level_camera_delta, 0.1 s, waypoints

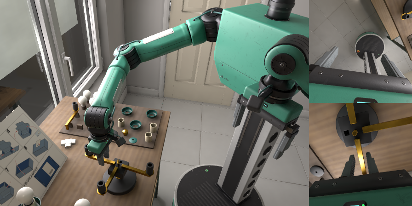R -167 735 607, 1 100 0, -33 0 -94, 28. L 260 397 407, 0 100 0, -54 0 84, 110. Base. Camera 840, 2 60 80, 100 -4 0

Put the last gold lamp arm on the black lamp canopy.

R492448508500500500500 L500500499500500500500 B500500500
